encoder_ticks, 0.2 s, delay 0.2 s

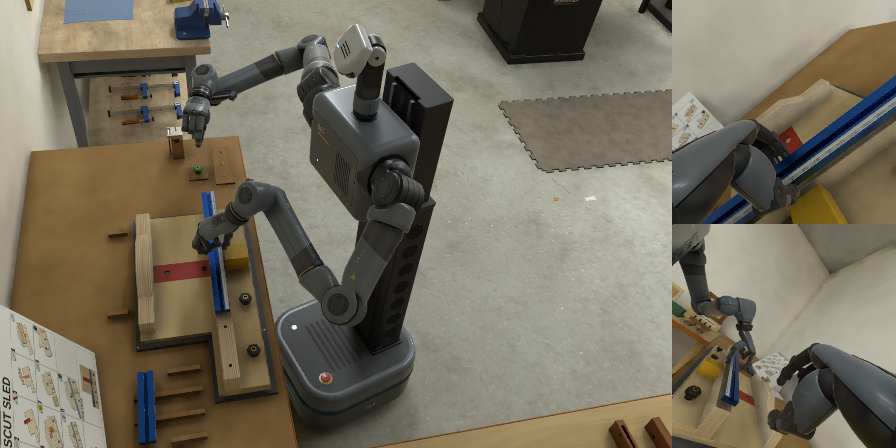R joints -52 66 28 113 -21 58 78, 372 -347 208, 39 55 -74, 42 61 67, 20, tips 17 21 124, 26 71 125, 6 44 75, -13 40 67. L joints 40 33 -62 128 19 -91 66, 454 -36 113, 0 -2 -100, -95 30 0, 31, tips 16 -23 123, 26 -71 124, 6 -71 124, -14 -43 56. Torso joints 651. Base. Camera 848 1089 1454, -39 -57 -72, -87 49 8
1459,2798,2370,3335,1806,2710,2939,20,17,21,124,26,71,125,6,44,75,-13,40,67,2504,2426,1346,3509,2263,1010,2798,31,16,-23,123,26,-71,124,6,-71,124,-14,-43,56,651,0,0,2048

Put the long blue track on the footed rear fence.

1458,2797,2370,3335,1806,2710,2939,20,17,21,124,26,71,125,6,44,74,-13,41,66,2499,2430,1344,3515,2259,1010,2799,16,19,-49,115,25,-58,121,6,-59,120,-13,-42,57,651,0,0,2048
